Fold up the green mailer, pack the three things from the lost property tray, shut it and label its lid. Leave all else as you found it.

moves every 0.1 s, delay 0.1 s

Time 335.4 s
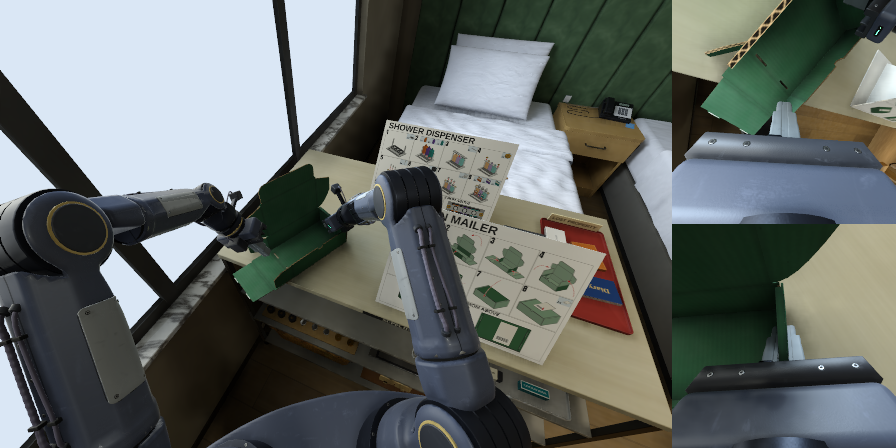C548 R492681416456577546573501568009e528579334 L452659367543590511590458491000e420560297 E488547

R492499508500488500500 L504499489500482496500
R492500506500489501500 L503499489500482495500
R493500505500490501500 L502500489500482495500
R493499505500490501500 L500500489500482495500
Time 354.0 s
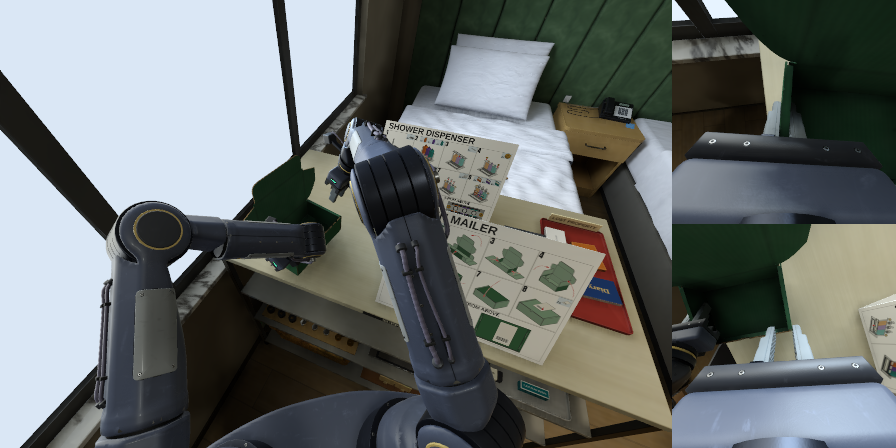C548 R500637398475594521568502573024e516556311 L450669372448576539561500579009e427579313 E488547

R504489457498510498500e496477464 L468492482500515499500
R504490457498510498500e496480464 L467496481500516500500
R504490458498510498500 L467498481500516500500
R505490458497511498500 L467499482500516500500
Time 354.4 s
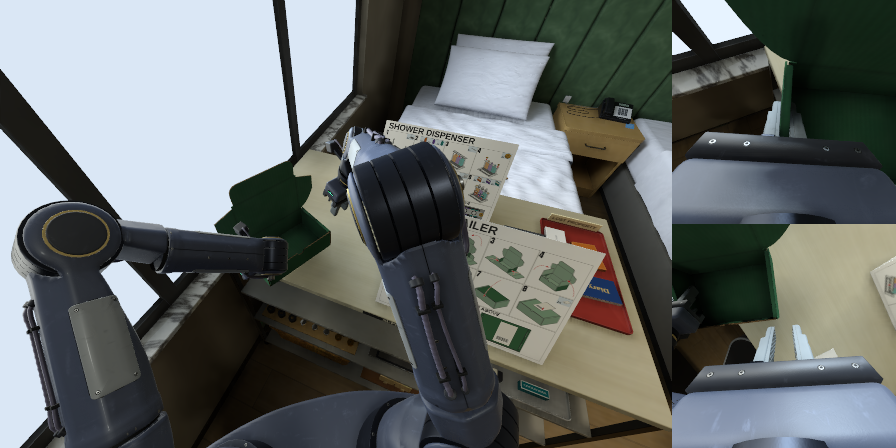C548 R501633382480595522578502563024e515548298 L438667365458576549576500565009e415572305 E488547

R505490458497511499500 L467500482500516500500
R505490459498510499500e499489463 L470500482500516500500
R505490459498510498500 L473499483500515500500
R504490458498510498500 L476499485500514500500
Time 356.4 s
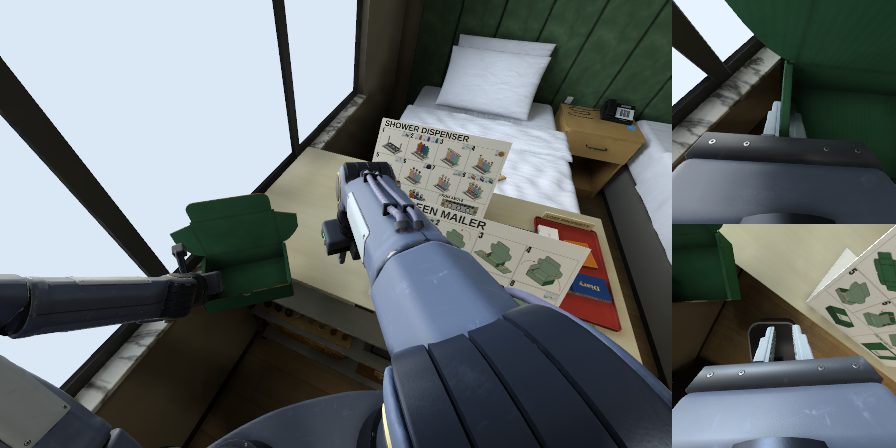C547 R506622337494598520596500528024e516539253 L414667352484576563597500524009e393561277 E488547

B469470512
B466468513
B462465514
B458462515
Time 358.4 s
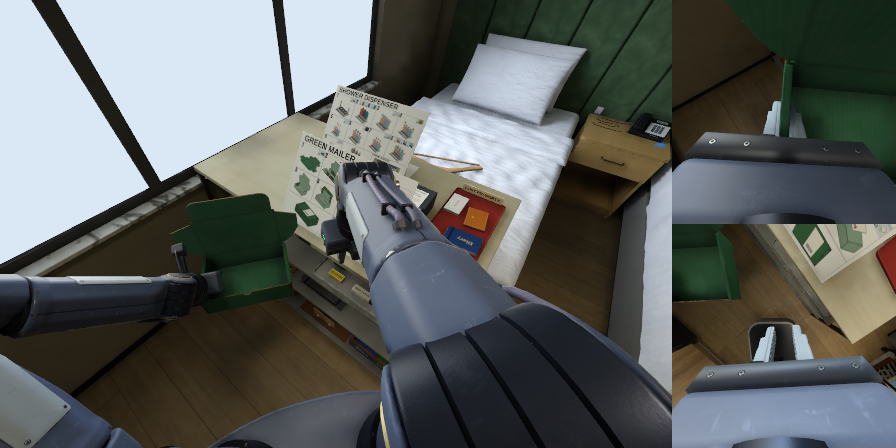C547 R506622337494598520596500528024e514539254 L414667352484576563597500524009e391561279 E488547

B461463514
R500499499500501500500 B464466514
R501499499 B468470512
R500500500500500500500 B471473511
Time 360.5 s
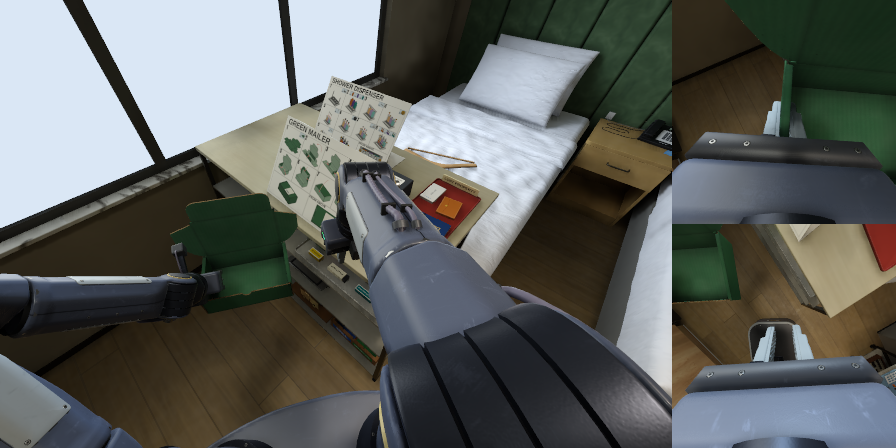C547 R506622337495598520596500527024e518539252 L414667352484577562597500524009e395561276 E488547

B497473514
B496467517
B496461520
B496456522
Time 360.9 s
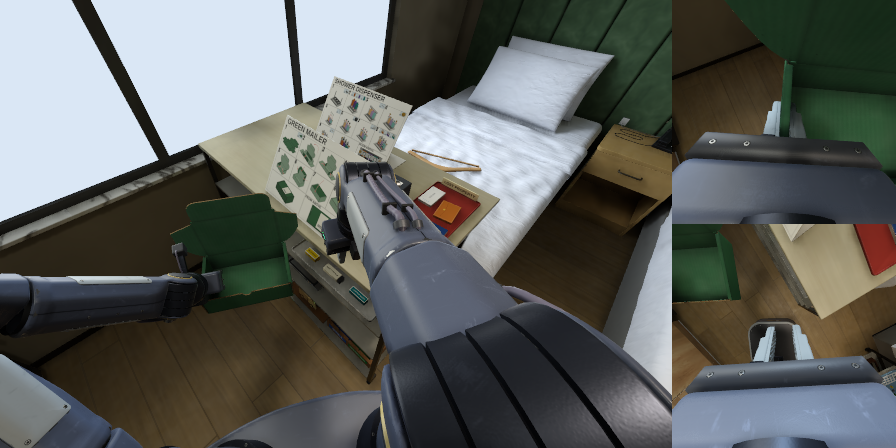C547 R506622337494598520596500527024e516539252 L414667352484576563597500524009e393561277 E488547

B496451525
B495447527
B495443529
B494439532
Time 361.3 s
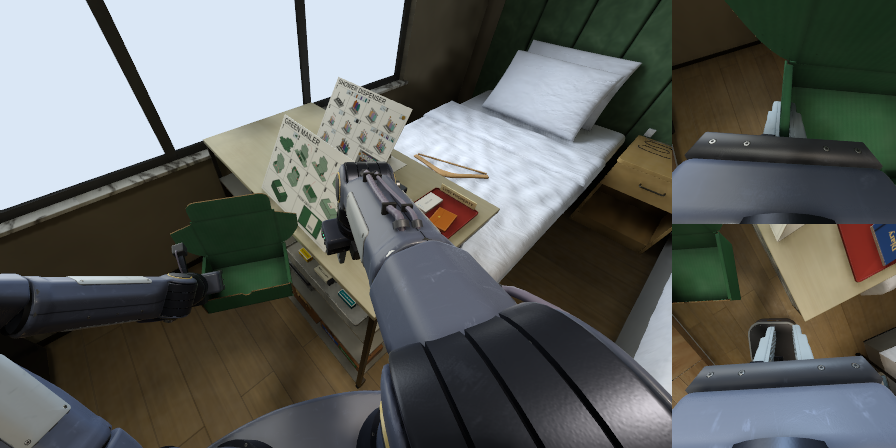C547 R506622337494598520596500527024e514539252 L414667352484576562597500524009e392561277 E488547

B494436533
B494434533
B494430536
B494431536
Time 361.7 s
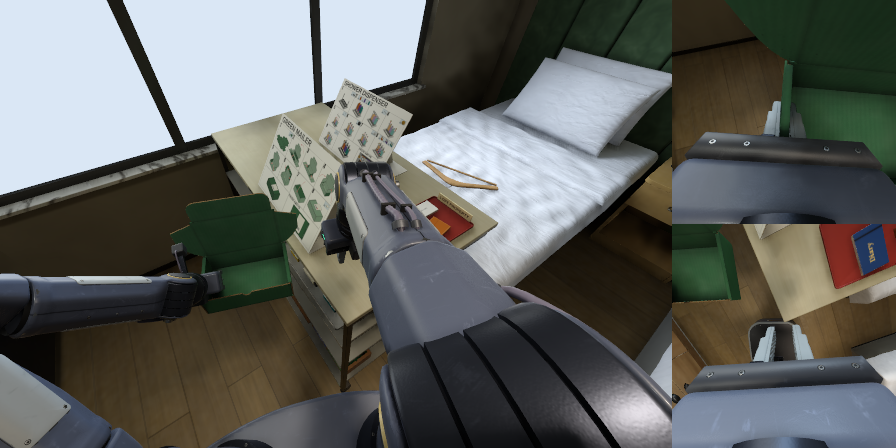C547 R506622338494598520596500527024e514539252 L414667352484576563597500524009e391561277 E488547

B494428537
B494429536
B494429536
B494430536
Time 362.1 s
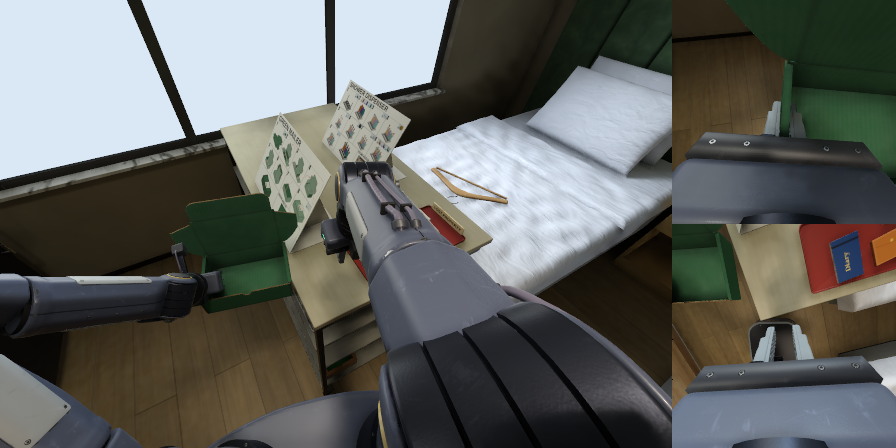C547 R506622338494598520596500527024e513539252 L414667352484576563597500524009e390561277 E488547

B494430536
B494432535
B495435534
B495439532
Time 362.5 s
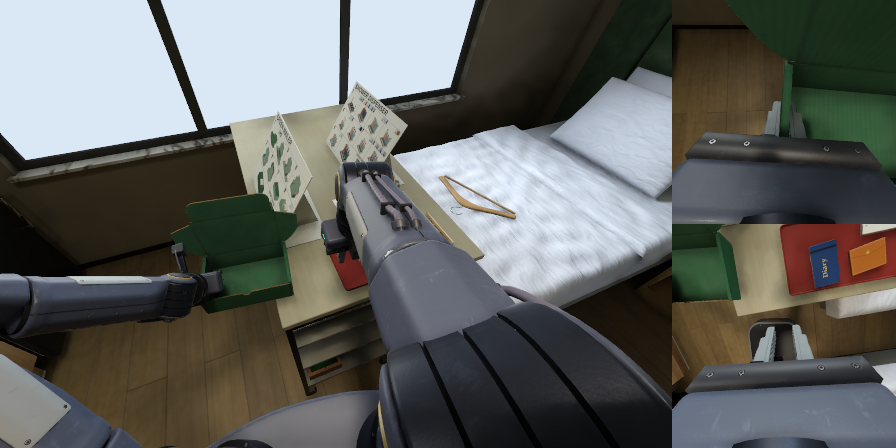C547 R505622338494598520596500527024e516539253 L413667352484576563597500524009e393561276 E488547

B495442530
B495445528
B495451525
B495454523
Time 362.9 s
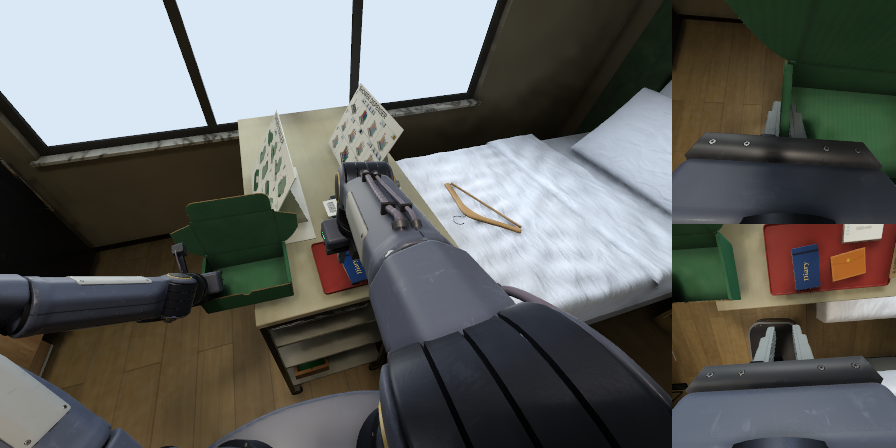C547 R505622338494598520596500527024e514539252 L414667352484576562597500524009e391561277 E488547

B496460520
B497466517
B497471516
B497477512
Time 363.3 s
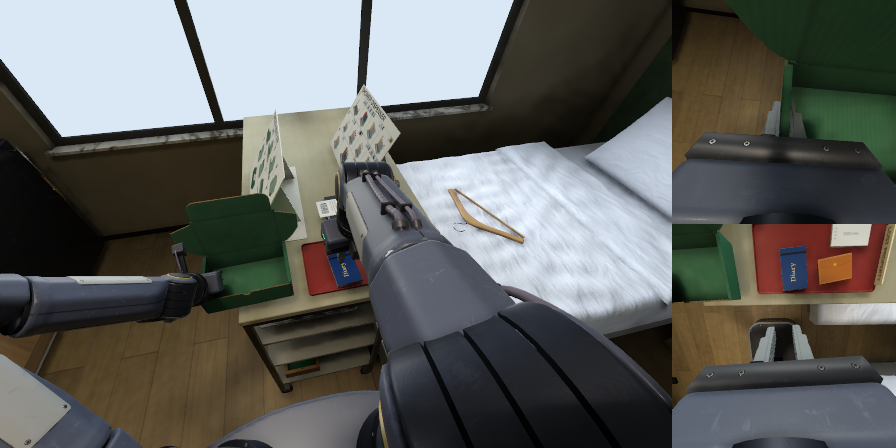C547 R505622337494598520596500527024e517539252 L413667352484576562597500524009e393561276 E488547

B498483508
B499490505
hold
hold
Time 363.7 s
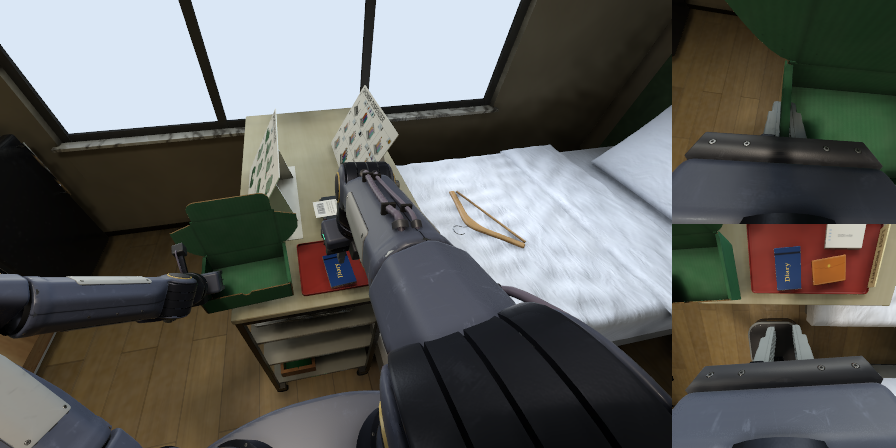C547 R505622337494598520596500527024e517539252 L413667352484576562597500524009e393561276 E488547

hold
hold
hold
L502502508
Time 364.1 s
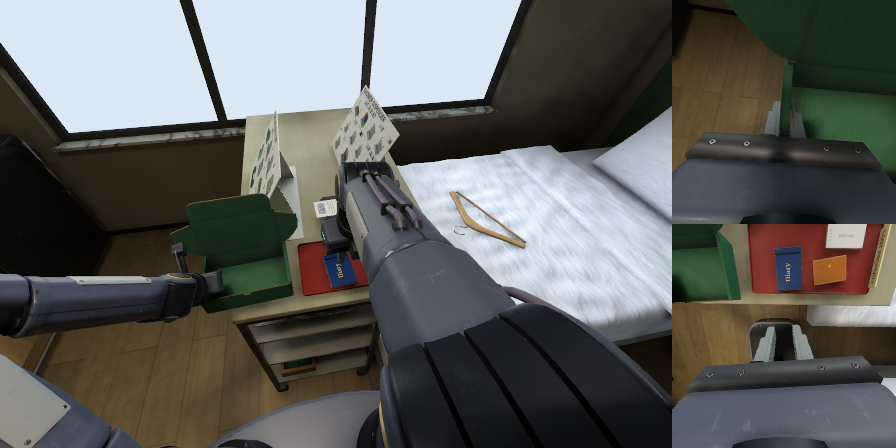C547 R506622337494598520596500527024e517539252 L414667352484576562597500524009e394561276 E488547

L502507517
L503516523
L503524524500501500500
L502524517
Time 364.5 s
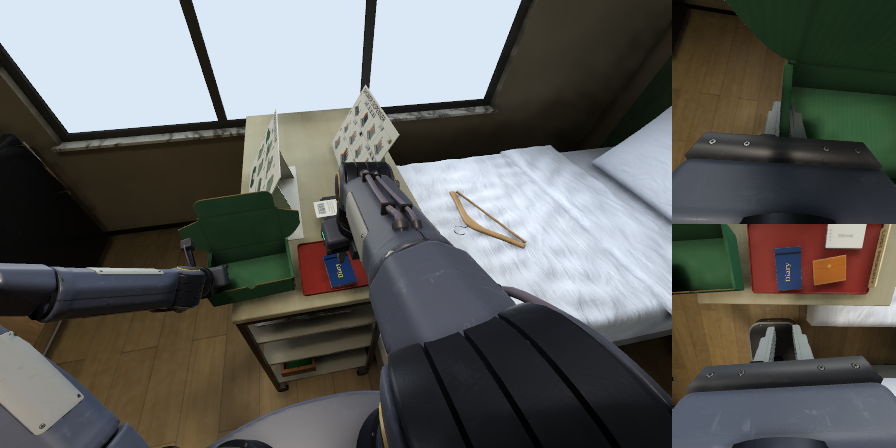C547 R506622337494598520596500527024e517539252 L414674361484577562597500524009e393568286 E488547

L502519507
L501512501
L501506499501500500515
L501502499
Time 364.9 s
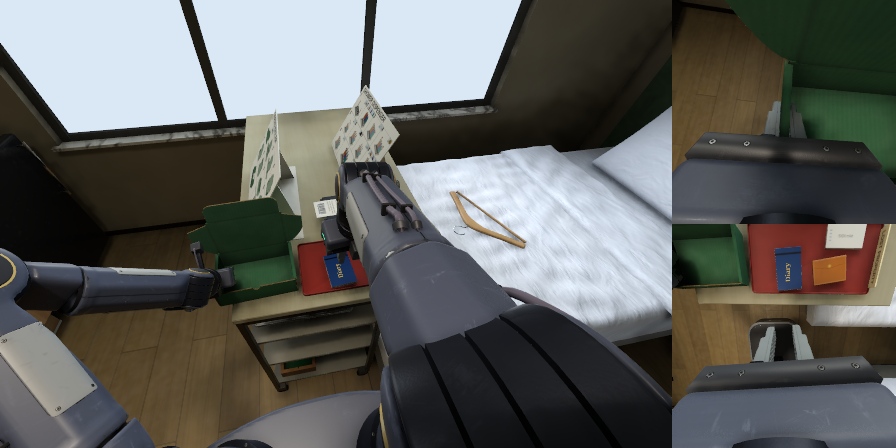C547 R506622337494598520596500527024e517539252 L415681363485576563597500523009e392575290 E488547

L501500499500500500500
hold
hold
hold
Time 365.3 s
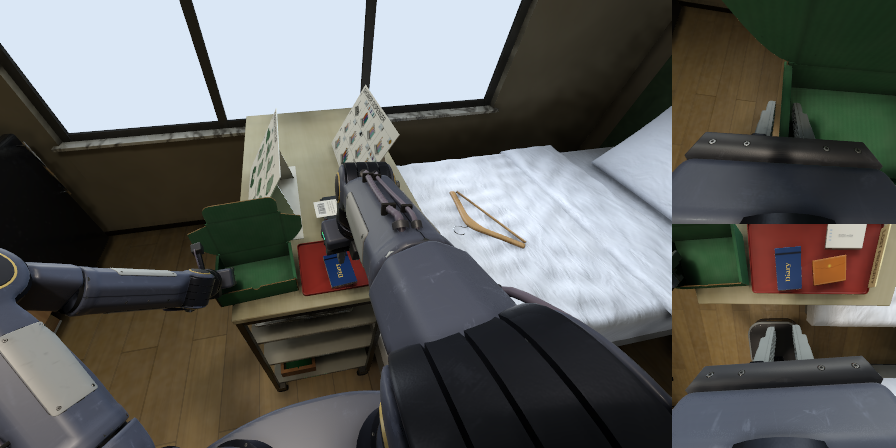C547 R506622337494598520596500527024e517539252 L415681363485577562597500523024e392574290 E488547

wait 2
R500510508498500500540 L502491493500500500516e498495493
R499520517497500499540 L503483487500501500500e500486486
R498524521497500499540 L502479486501505500500
R498524520497500499540 L503479486500510500500
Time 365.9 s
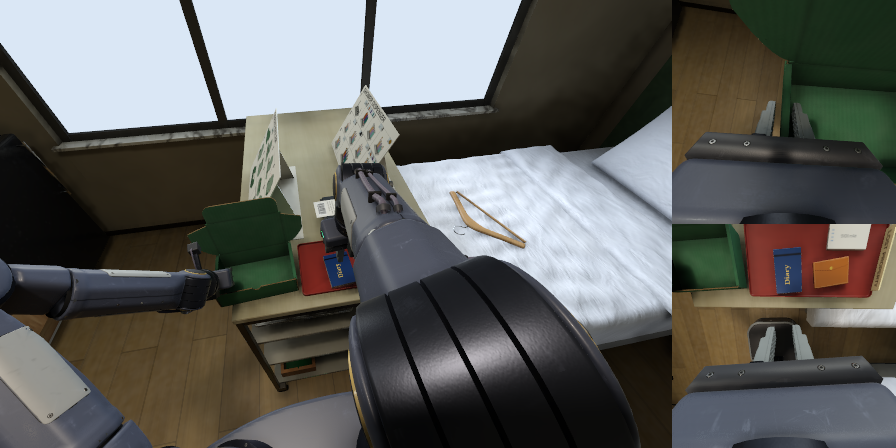C547 R505630344496599516596500527033e512540263 L415675359487577563598500520026e392569284 E488547

R498523520496501499540 L502478486500514501500
R499523520496501499540 L500478486500516501500
R499523520497500500536 L498478487499518500500
R499524520497500500500 L495478489499518500500
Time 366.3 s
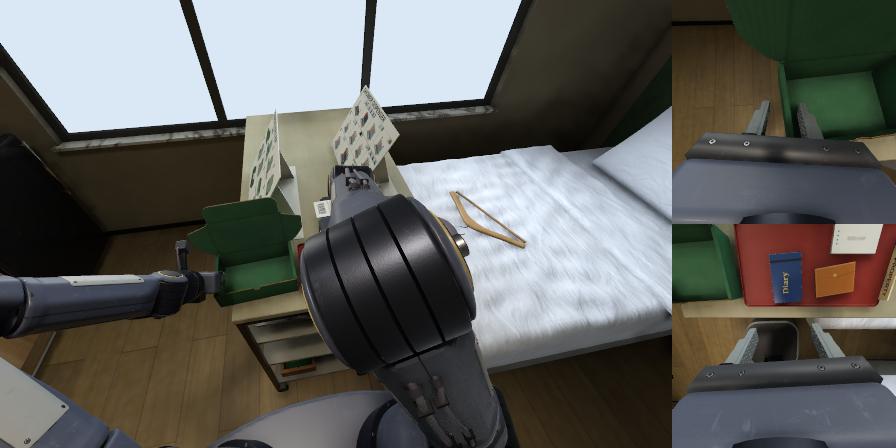C547 R504640353497599510596500526091e506544278 L415666353502577564600501497040e394559272 E488547

R499524520497500499500e485518532 L492479491500518500500
R498523520497500499500e485519531 L488480493500517500500
R498523520496500499500e489520532 L485481495499517500500
R499523520497501500500e491520531 L484481497499518501500
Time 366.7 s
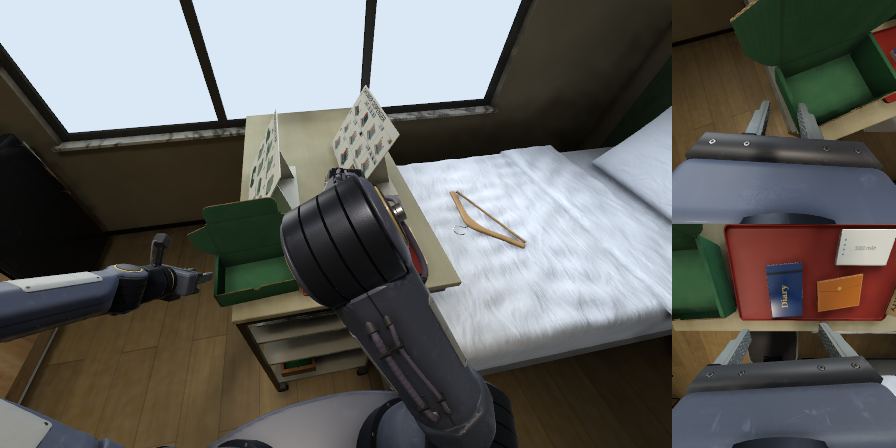C547 R503651362499600504596500526098e500553293 L410657351518577561595501470040e397553263 E488547

R499521518497501500500 L485483497500518501500
R499518515497500500500 L484483497500517500500
R500512510 L483483497499517500500
R501506506500500500500 L483482498499517500500
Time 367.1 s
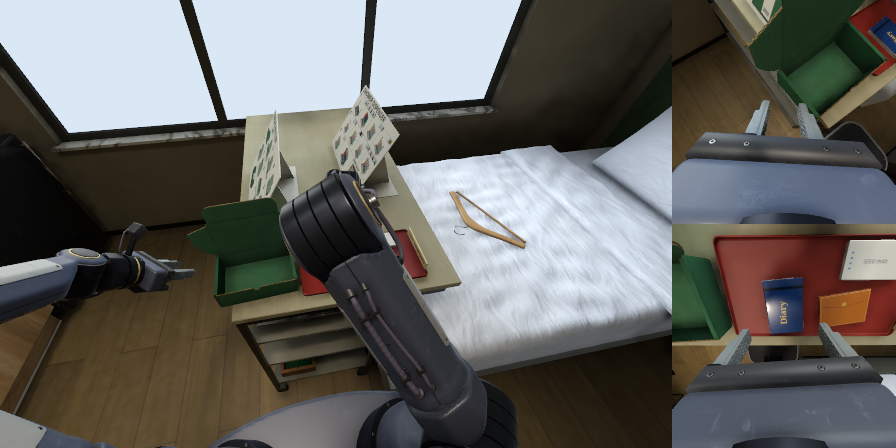C548 R502659369500600500597500526098e498560302 L402650350533578553584501446040e396552260 E488547

R500502502 L484482501499518500500e496506508
L487482505499518500500
L491481510500517500500
L494483514500517500500
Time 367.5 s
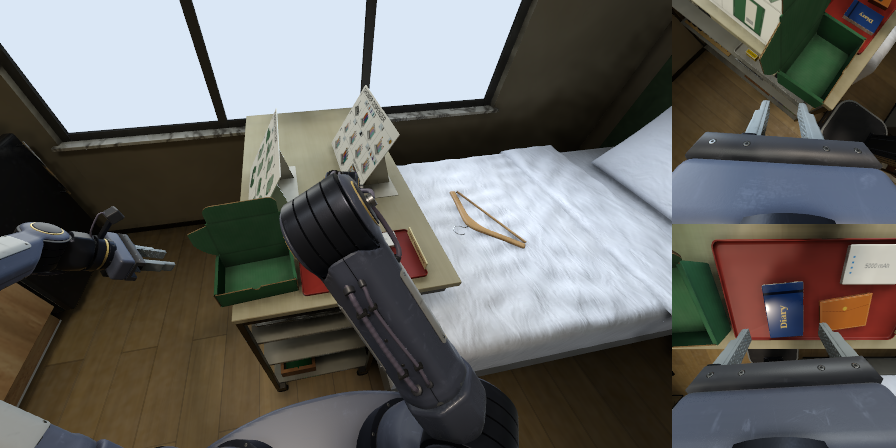C547 R502660370500600500597500526098e498560303 L395642352546579542566501425040e394555265 E488547

L497485517499517501500
L500487520499517501500
L502488521500517500500
L503488521500517500500
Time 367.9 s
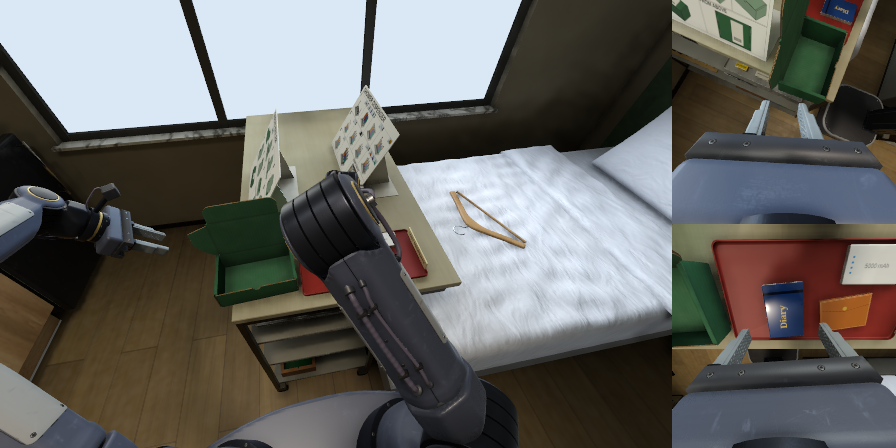C547 R502660370500600500597500526098e498560303 L394637359553579529547500412040e392561273 E488547

L503489519500516500500
L503491517500514500500
L502494511500509500500
L502496506500505500500
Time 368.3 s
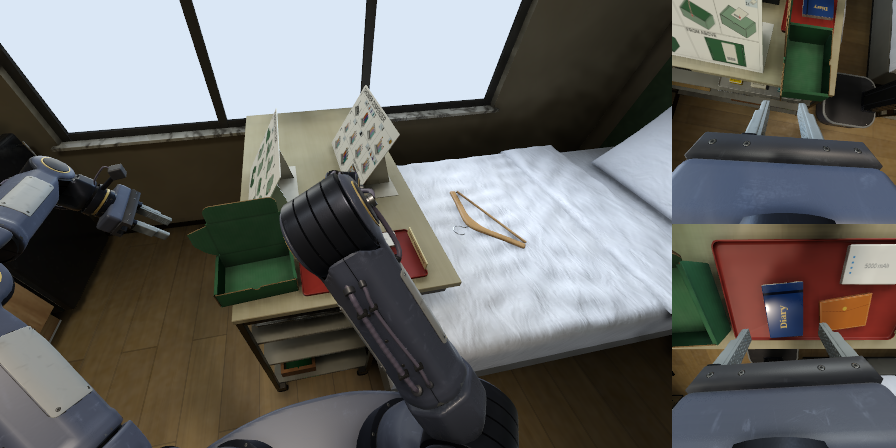C548 R502660370500600500597500526098e498560302 L395633368559579515525500403040e392573288 E488547

hold
L501498500
hold
hold
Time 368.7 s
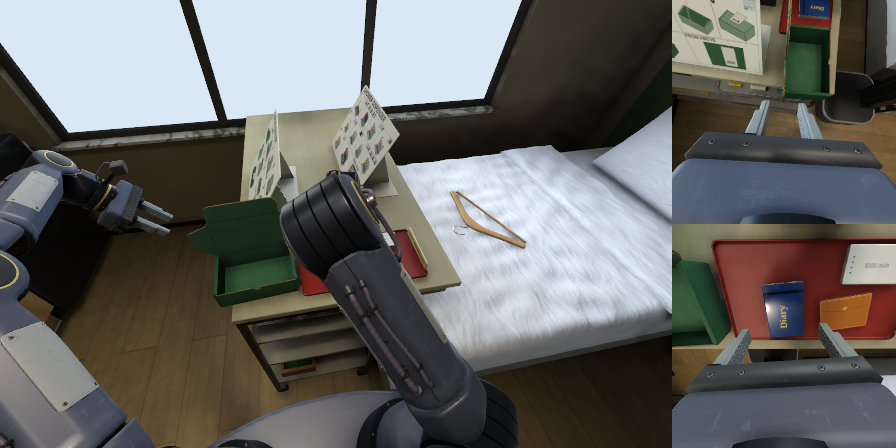C548 R502660370500600500597500526098e498560303 L395632369559579514523500403040e392574289 E488547

hold
hold
L502499499
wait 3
R502516500
R502532500
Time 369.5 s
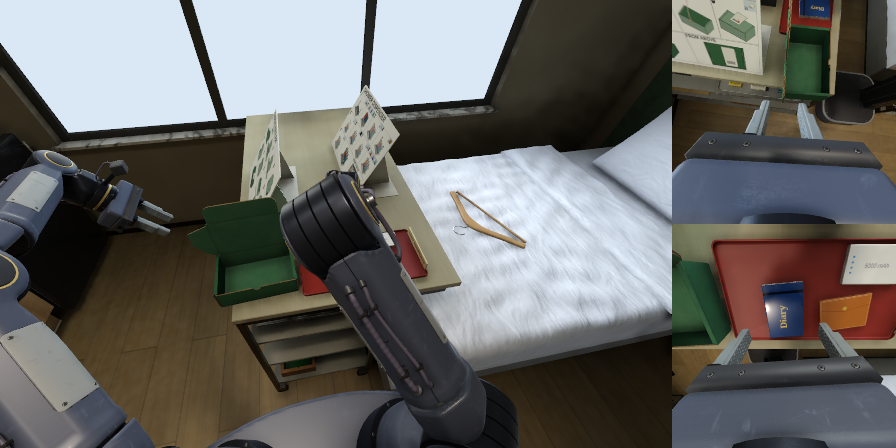C547 R502663370500600500597500526098e498561304 L395632369559579514524500403040e392574289 E488547

R502539499
R502536499500500500500
R502528499e493518512
R501520500e494514509
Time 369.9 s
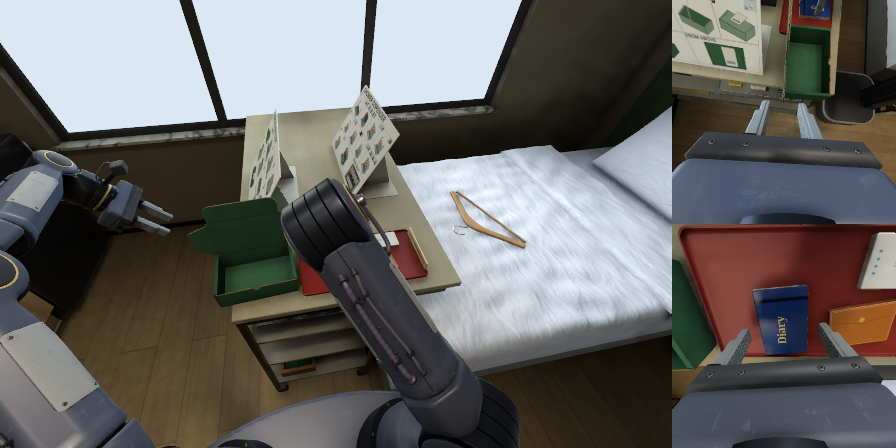C548 R503677370500600500597500526098e497567309 L395632369559579514524500403040e392574289 E488547

R501512499
R501508499
hold
hold
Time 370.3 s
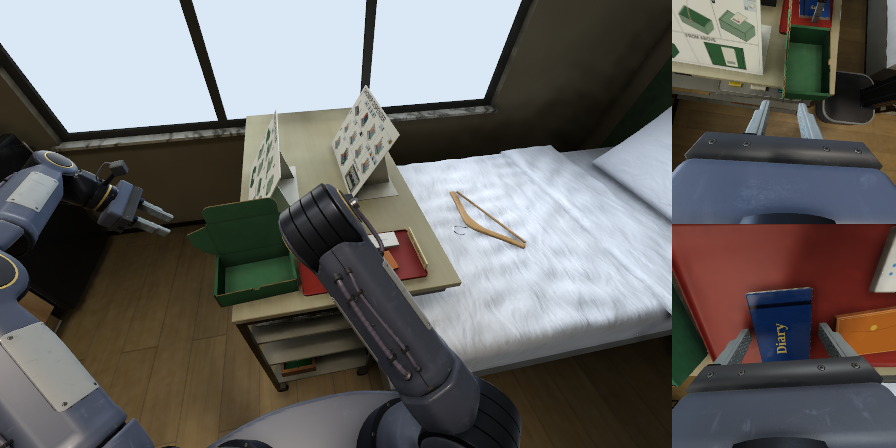C548 R503683370500600500597500526098e495571312 L395632369559579514524500403040e392574289 E488547

R501499500500500500496
hold
hold
R501499499
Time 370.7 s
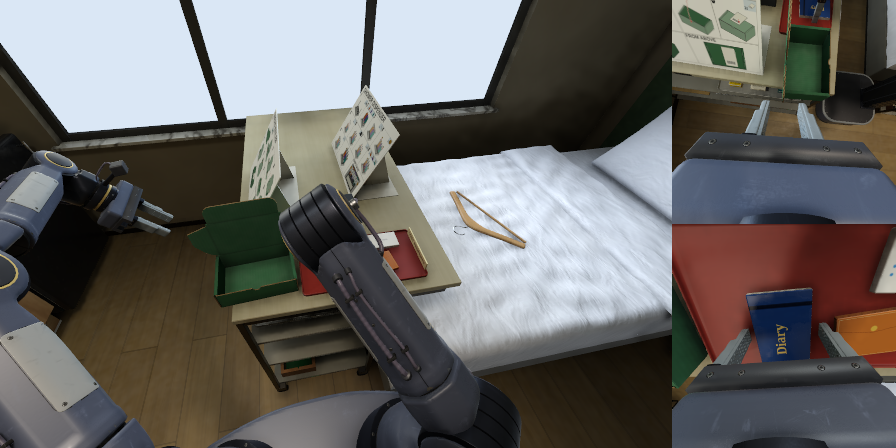C548 R503683370500600500597500526098e495572312 L395632369559579514524500403040e392574289 E488547

hold
R501499499500500500496
hold
R501499500500500500496
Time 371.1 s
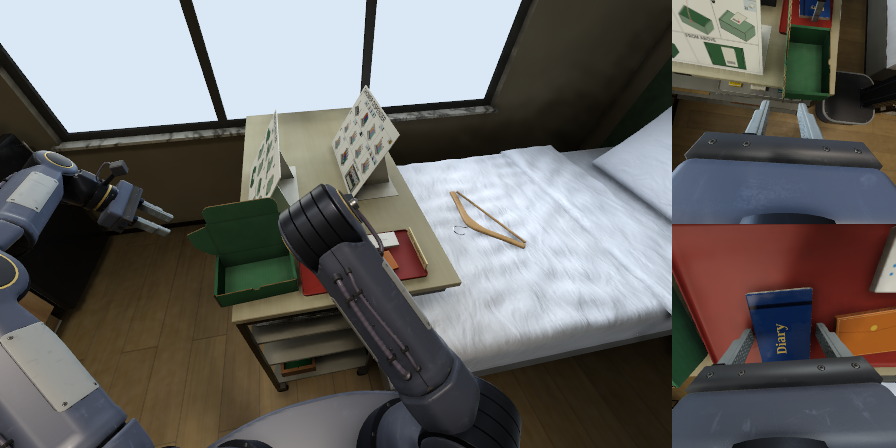C548 R503683370500600500597500526090e495572312 L395632369559579514524500403040e392574289 E488547

hold
R501500499500500500496
hold
R501499499500500501496
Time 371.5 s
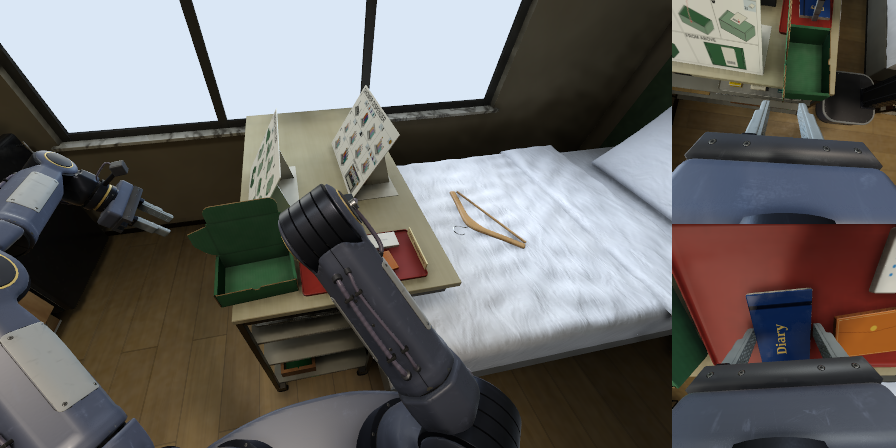C548 R503683370500600500597500526082e495572312 L395632369559579514524500403040e392574289 E488547

hold
R501500499501500500496
hold
R501500499500500500496
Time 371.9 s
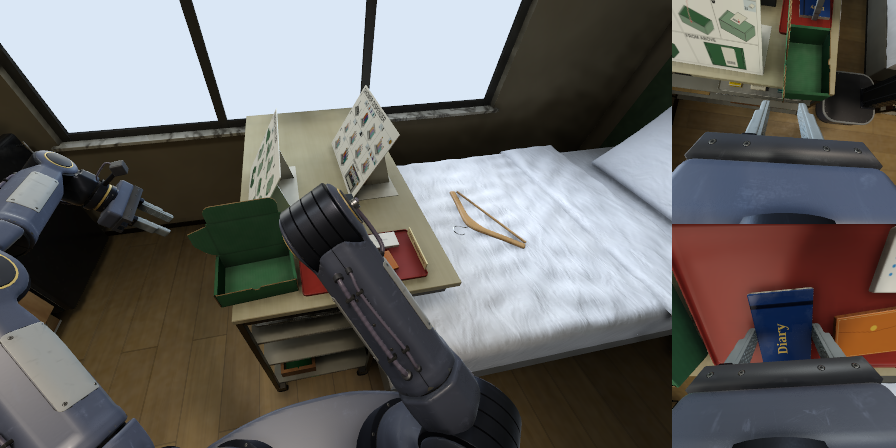C548 R503683370500600500597500526077e495571312 L395632369559579514524500403040e392574289 E488547

R501499499
R501493499
R501484500
R501470500
R501462499
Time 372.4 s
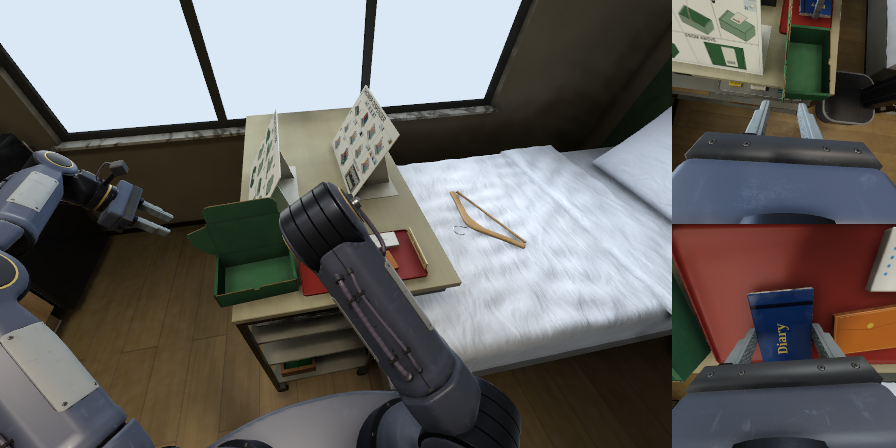C548 R502680370500600500597500526077e496570311 L395632369559579514524500403040e392574289 E488547

R501474499
R501491499
hold
hold
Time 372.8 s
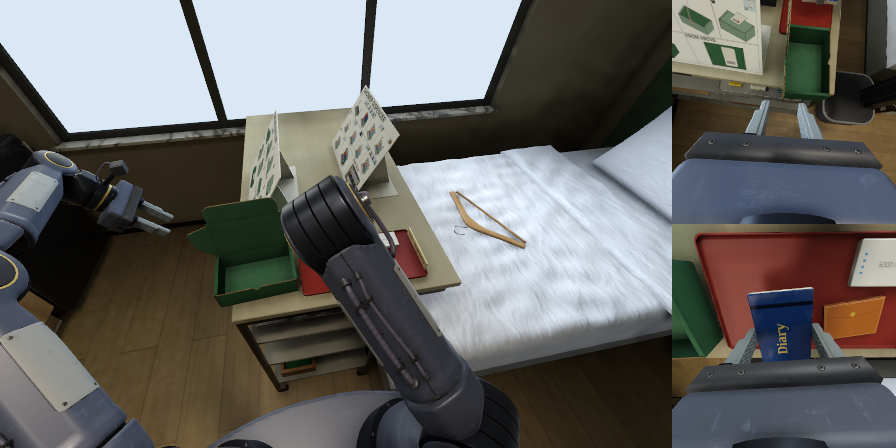C548 R502669370500600500597500526077e497564307 L395632369559579514524500403040e392574289 E488547

R503481502e501496495
R502464504e504490490
R486468501e498493488
R469480496500501500500e488501488
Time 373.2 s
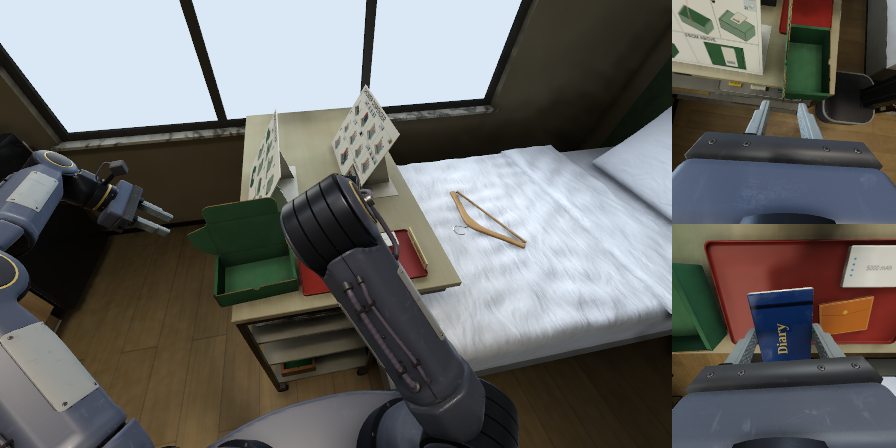C548 R503661371500600500597500526077e498561304 L395632369559579514524500403040e392574289 E488547

R459491494
R456496493
R455499492
R455499492
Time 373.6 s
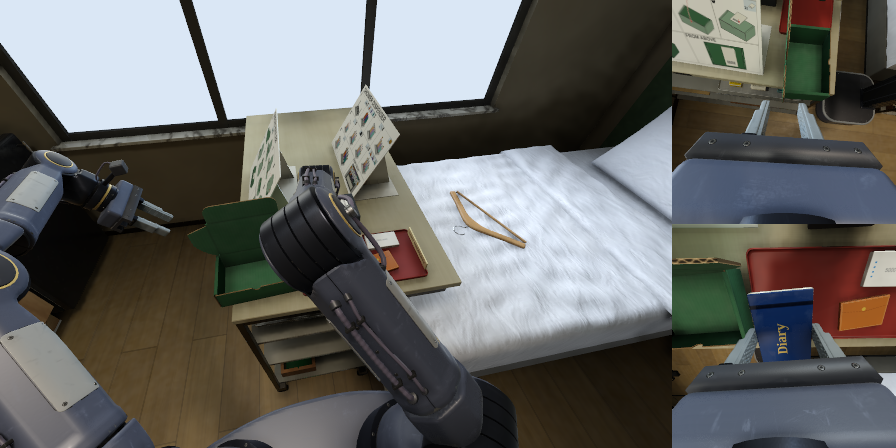C548 R484656369500600500597500525077e490564297 L395632369559579514524500403040e392574289 E488547

R456498492e482514493
R456498492500501501500
R457498493
R457499493
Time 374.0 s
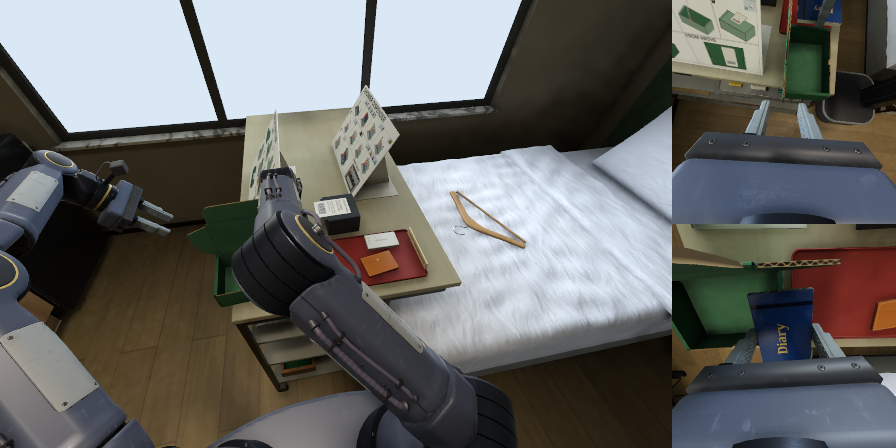C548 R464655366500600500597500524077e484570295 L395632369559579514524500403040e392574289 E488547

R457504492500500500500
R460512493
R472525495e485527504
R485536498
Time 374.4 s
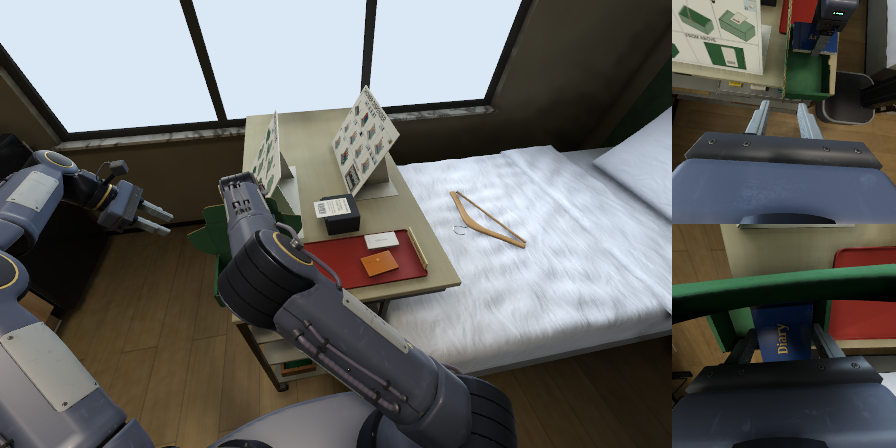C548 R445659363501600500597499524077e477579295 L395632369559579514524500403040e392574289 E488547

R494543500
R499542500
R502532500
R502522499
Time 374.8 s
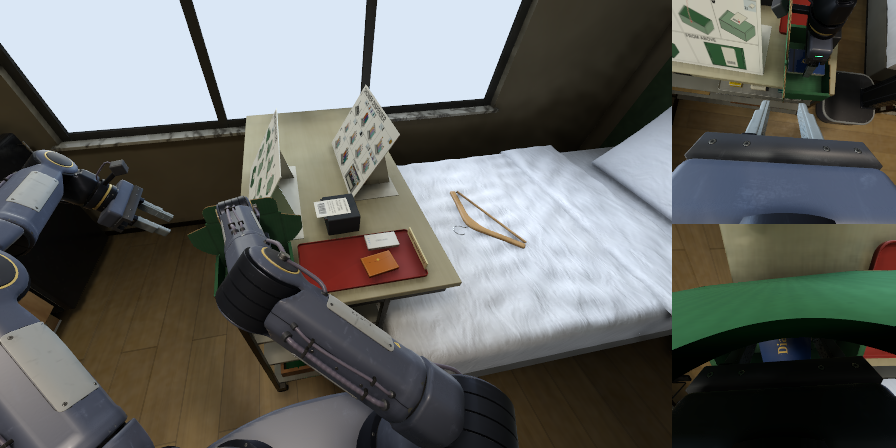C548 R442676363500600500597500524077e475587298 L395632369559579514524500403040e392574289 E488547

R501512501
R500507503500500500510
R500502502500500500509
hold
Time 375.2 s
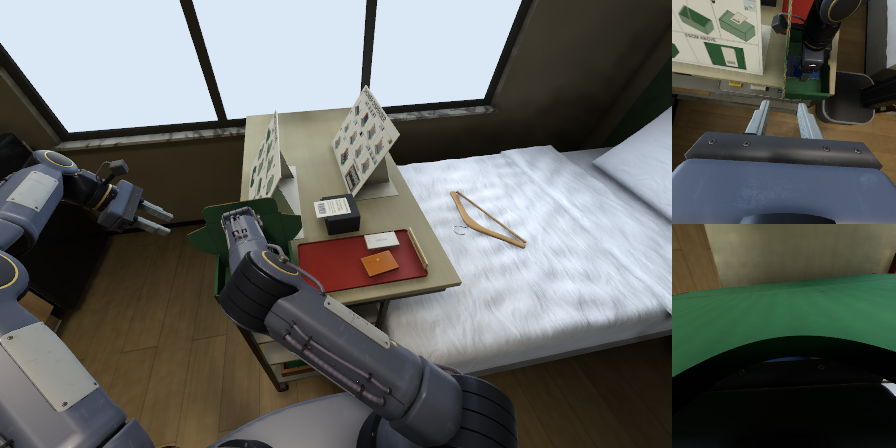C547 R442683364500600500597500524078e474591300 L395632369559579514524500403040e392574289 E488547

hold
hold
hold
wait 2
R502479499e501492495
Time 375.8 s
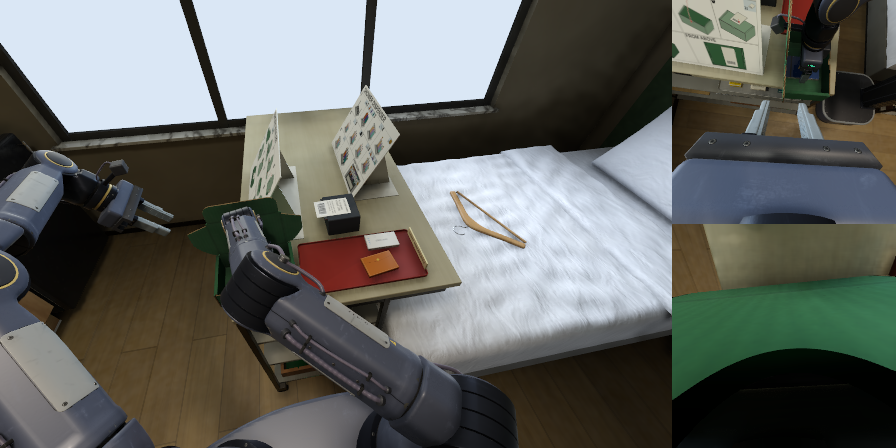C548 R442683364500600500597500524086e474591300 L395632369559579514524500403040e392574289 E488547

R502459497
R504451496
R509454497
R521462501500499500500
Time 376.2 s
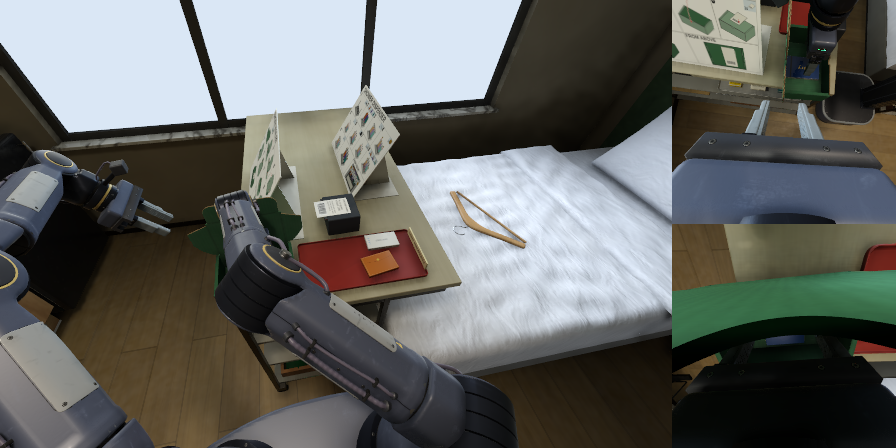C547 R444665363500600500597500524086e477581296 L395632369559579514524500403040e392574289 E488547

R533472504500498500524e513477497
R541485507e513482501
R546492510500499500500e514484505
R547495511500498500500e515486508
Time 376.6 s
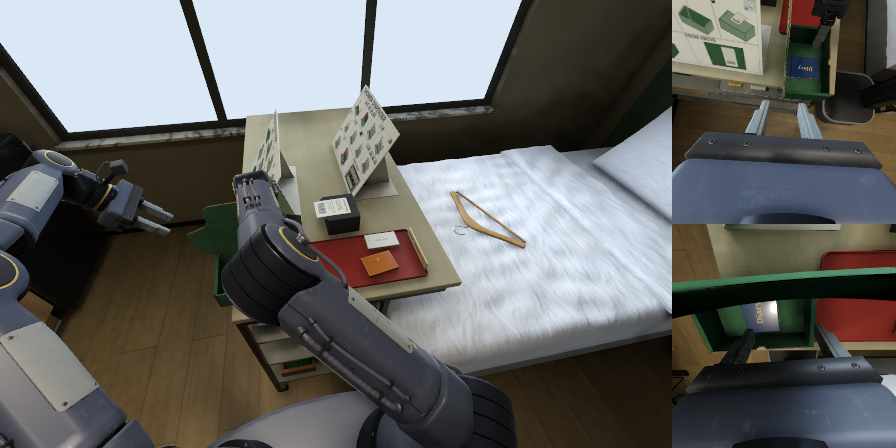C547 R458657365500600500597500526086e481573295 L395632369559579514524500403040e392574289 E488547

R546495510
R547496510500499500500
R547496510
R547495511500499500500e517491512
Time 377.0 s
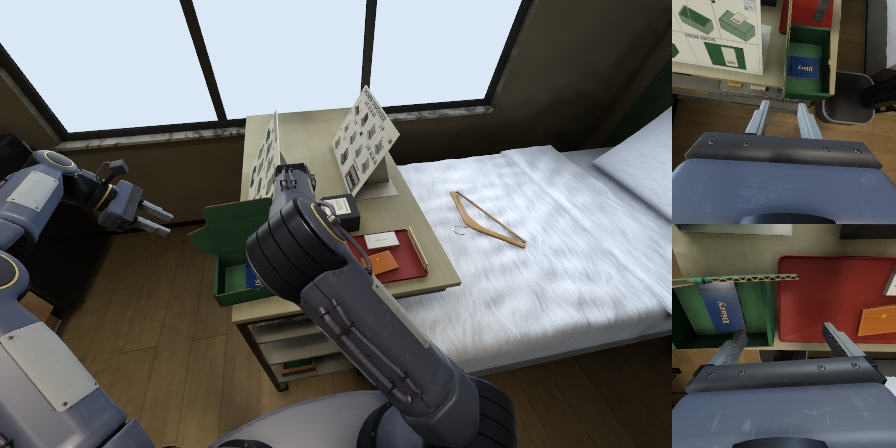C548 R480655371499600500596501528110e491564300 L395632369559579514524500403040e392574289 E488547

R547495510500498500500e516493512
R546497508
R547500507500499499500
R548503504500498499500
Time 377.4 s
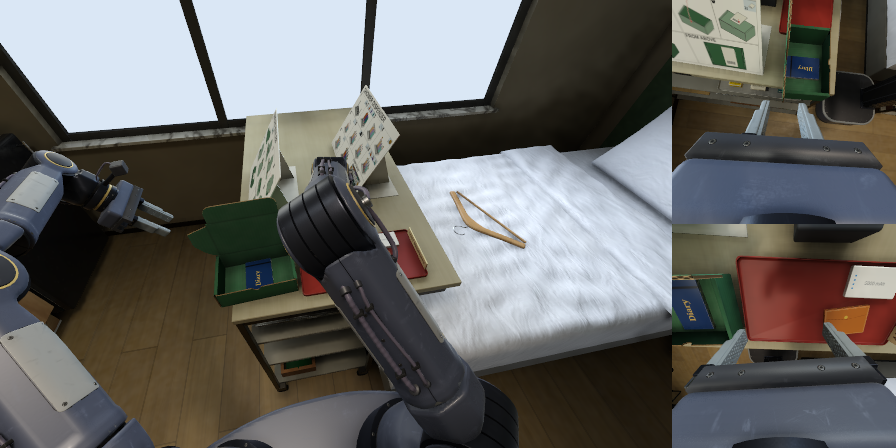C548 R498654375499600500595501530110e497562303 L395632369559579514524500403040e392574289 E488547

R547506501
R546507499501499500500e518496511
R545508498501499500500e517498511
R543508498500499500500e518499512
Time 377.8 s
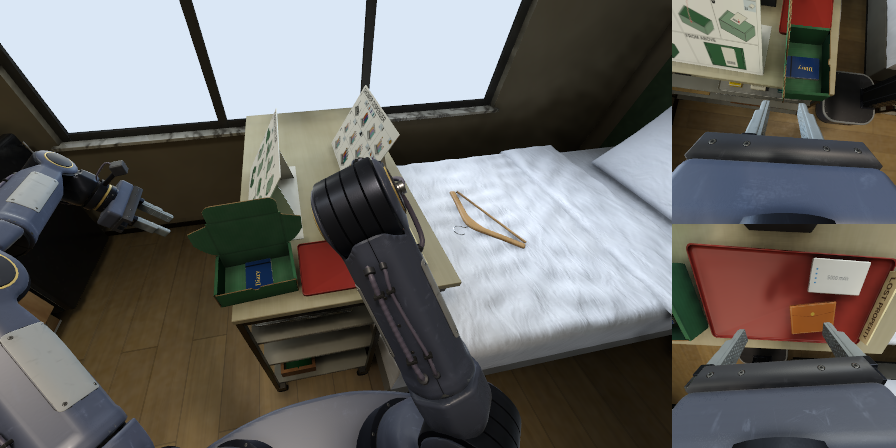C548 R519657375500600500595500532110e506559308 L395632369559579514524500403040e392574289 E488547

R537507498500499500500e517500511
R526505498500499500500e511501508
R515503498
R506501499
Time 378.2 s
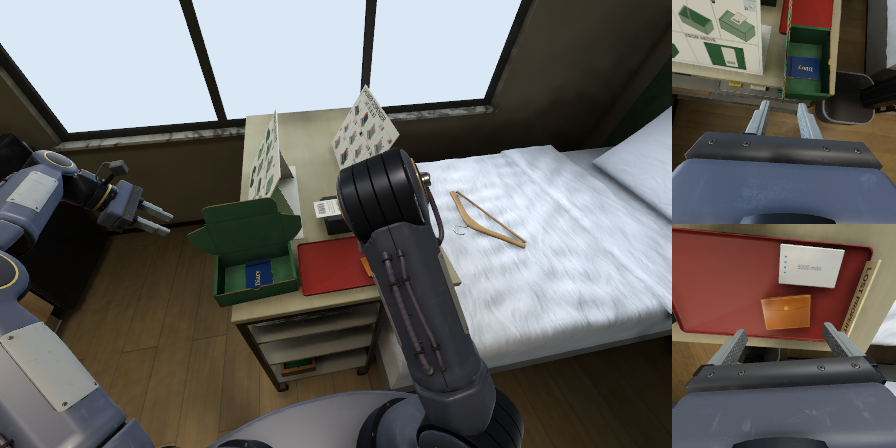C548 R533660375500600500594500534110e514558312 L395632369559579514524500403040e392574289 E488547

R502500499
R501499499
hold
R501502499
R501516499
R501531499
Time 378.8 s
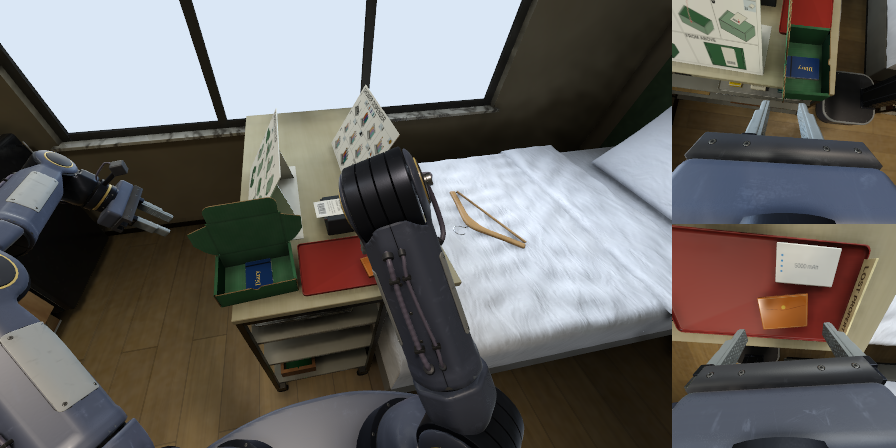C548 R533660375500600500594500534110e514558312 L395632369559579514524500403040e392574289 E488547

R502537499
R502536499
R501529499
R501520499
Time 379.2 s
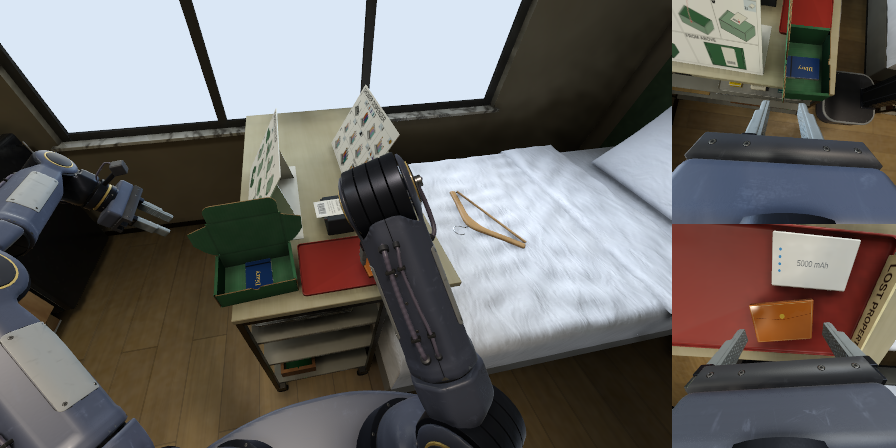C548 R533675374500600500594500534110e514565319 L395632369559579514524500403040e392574289 E488547

R501513499
R501507499e496507504
R500503499
hold
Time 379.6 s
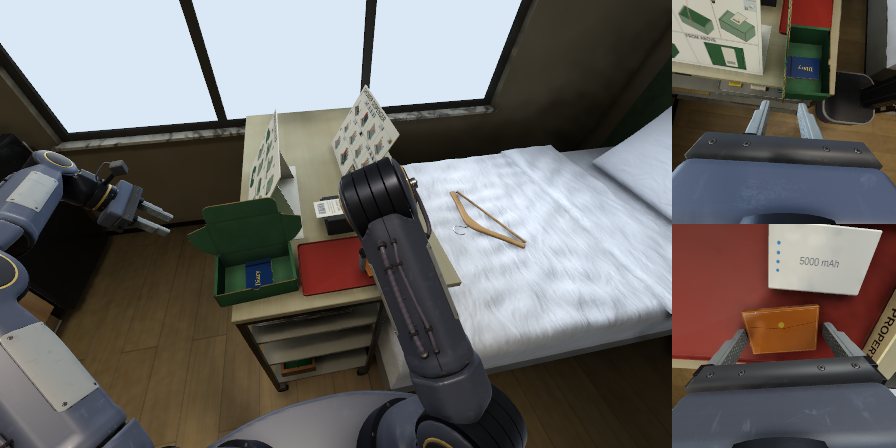C548 R533682374500600500594500534110e513568322 L395632369559579514524500403040e392574289 E488547

hold
R501499499500500500496
hold
hold
R501499500500500500496
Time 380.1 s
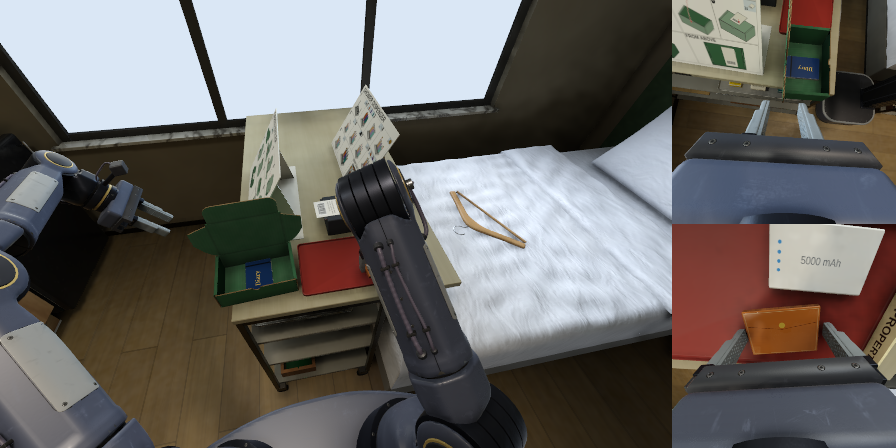C548 R533682374500600500594500534106e513569322 L395632369559579514524500403040e392574289 E488547

hold
R501500499500500500496
hold
R501500499500500500496
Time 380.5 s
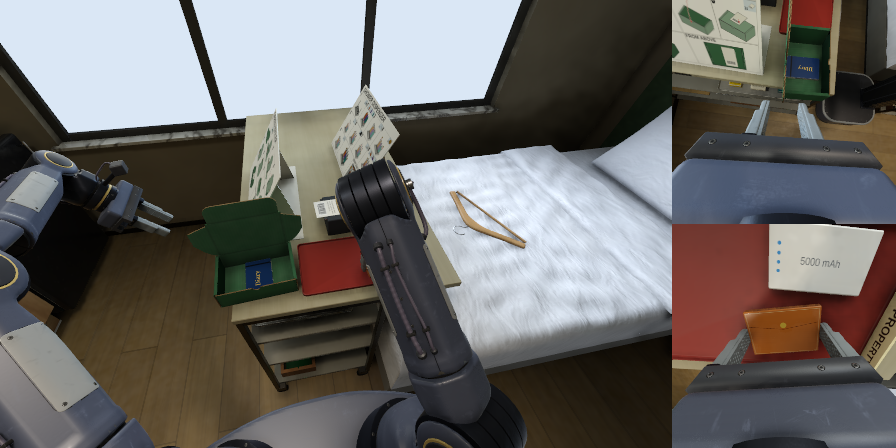C548 R533682374500600500594500534099e513569322 L395632369559579514524500403040e392574289 E488547

hold
R501500499500500500496
hold
R501500499500500500496
hold
